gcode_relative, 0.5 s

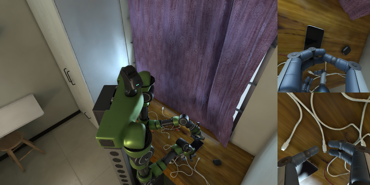R 404 33 15, -6 -2 -100, -98 -20 6, 21, tips 0 -20 130, 12 19 131, -12 18 131. L 505 154 116, 35 -6 -93, 77 -55 33, 0, tips 0 4 128, 12 -4 130, -12 -4 130. Base. Camera 192 -611 1279, -15 76 -64, 99 11 -9

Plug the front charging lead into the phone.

T1 G91 G1 X0.1 Y0.1 Z-4.0 A0.0 B0.0 C0.0 S21.6
